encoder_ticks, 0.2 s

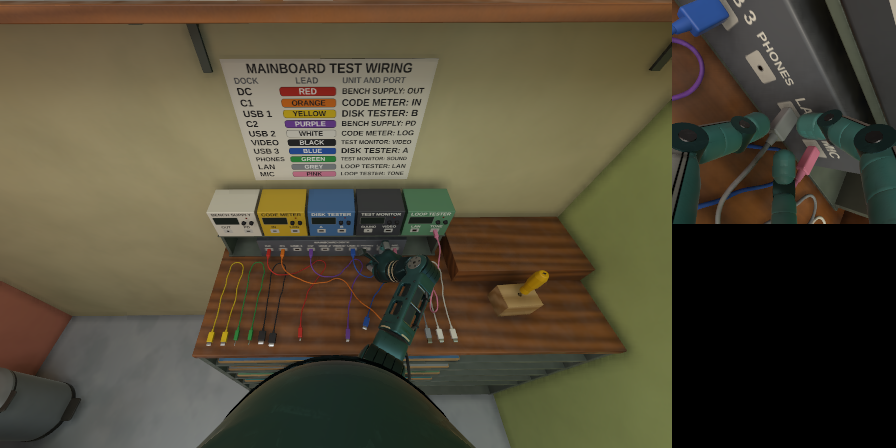R joints 31 20 76 43 -90 17, 598 -155 63, 79 -2 -62, 29 -87 40, 25, tips 0 -21 152, 17 10 152, -19 11 152. Torso joints 766. Base. Head 0 50. Camera 107 0 807, 64 0 -77, 0 -100 0
2397,2276,2911,2537,1030,2239,25,0,-21,152,17,10,152,-19,11,152,766,0,0,2048,2048,2617

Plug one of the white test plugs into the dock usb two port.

2419,2257,2979,2535,970,2209,28,0,-22,152,19,11,152,-20,12,153,766,0,0,2048,2048,2616
